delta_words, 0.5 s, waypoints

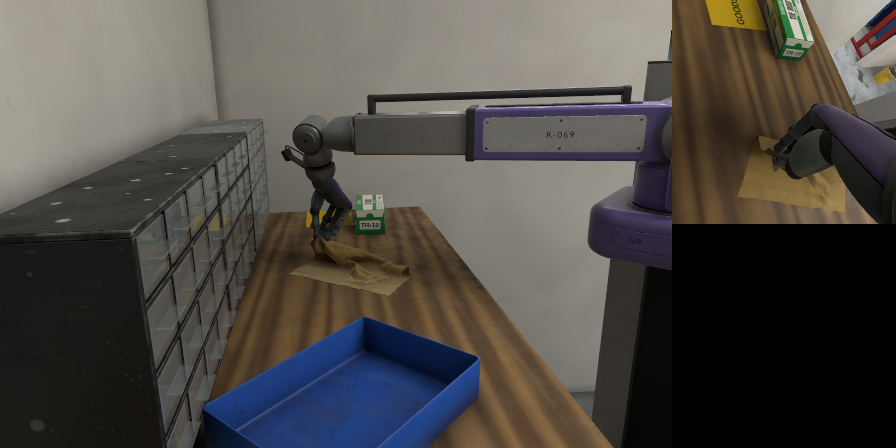R -48 345 1132, -32 93 -20, 71 37 60, 0, tips 16 40 123, 22 53 120, 4 49 124, -12 48 120, -28 50 106. Camera 423, -1 28 96, 100 3 0

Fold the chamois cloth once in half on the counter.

R left 21 down 18 near 10 tipnear 8 ccw 2 tipleft 9t502518492i499492497m500494497r500501500l500500500
